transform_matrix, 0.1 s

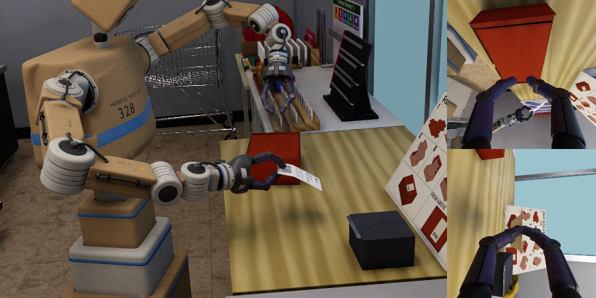R 550 -231 152, 71 70 -14, 17 2 99, 0, tips 0 -6 145, 0 5 146. L 487 187 175, 2 -50 -87, 100 4 0, 15, tips 0 16 146, 0 -16 147. Base. Camera 734 -1489 669, -23 91 -34, 97 22 -7
right matrix: -0.688 0.170 0.705 0.550 0.718 0.023 0.696 -0.231 0.102 0.985 -0.138 0.152; gripper: 0.000; thumb: 0.000 -0.006 0.145; index: 0.000 0.005 0.146
left matrix: -0.033 0.999 0.021 0.487 0.865 0.039 -0.500 0.187 -0.500 0.002 -0.866 0.175; gripper: 0.015; thumb: 0.000 0.016 0.146; index: 0.000 -0.016 0.147
base: 0.000 0.000 0.000

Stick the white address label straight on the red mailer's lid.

right matrix: -0.681 0.183 0.709 0.533 0.724 0.024 0.689 -0.174 0.109 0.983 -0.149 0.152; thumb: 0.000 0.007 0.138; index: 0.000 -0.016 0.134
left matrix: -0.078 0.996 0.046 0.502 0.863 0.091 -0.498 0.224 -0.500 0.001 -0.866 0.170
